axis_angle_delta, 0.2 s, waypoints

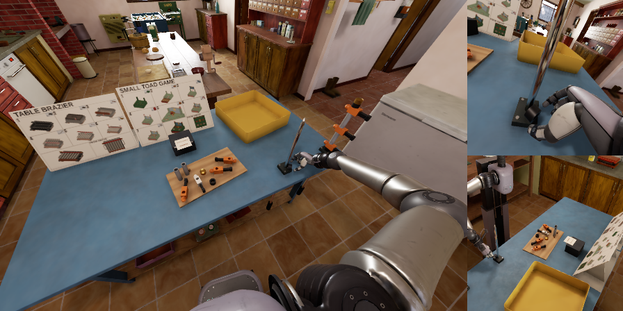R 501 -425 53, 11 46 -88, 97 -22 0, 26, tips 12 13 104, 12 67 105, 5 37 57, -8 35 51. Base. Head -15 49. Camera 126 -23 655, 64 -17 -75, -26 -97 0

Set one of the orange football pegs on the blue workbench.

position: -3.8 -1.1 1.8; rotation: 0.93 -0.15 -0.33 0.1; gripper: 2.7; thumb: 0.0 -0.1 0.0; index: 0.0 0.0 0.1; middle: 0.0 0.0 0.4; ring: 0.0 -0.1 0.4
base: 0.0 0.0 0.0
head: 0.5 -0.4
